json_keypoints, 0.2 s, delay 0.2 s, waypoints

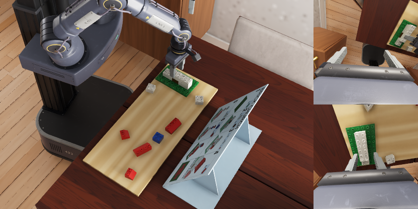R 494 -40 86, 0 0 -100, -30 -95 0, 46. L 477 204 247, 0 0 -100, 0 -100 0, 110. Base. Camera 797 -1137 1391, -20 56 -81, 93 36 3
{"right": {"points": [494.0, -39.7, 205.6, 503.7, -8.4, 85.6, 483.7, -71.2, 85.7]}, "left": {"points": [477.6, 204.4, 366.7, 477.4, 139.3, 246.8, 477.4, 269.3, 246.7]}, "base": [0.0, 0.0, 0.000]}

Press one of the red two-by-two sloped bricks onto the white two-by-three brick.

{"right": {"points": [471.8, -119.8, 219.5, 496.1, -97.9, 99.4, 446.9, -141.7, 99.6]}, "left": {"points": [477.7, 204.0, 366.5, 477.6, 139.0, 246.5, 477.6, 269.0, 246.5]}, "base": [0.2, 0.2, 0.000]}
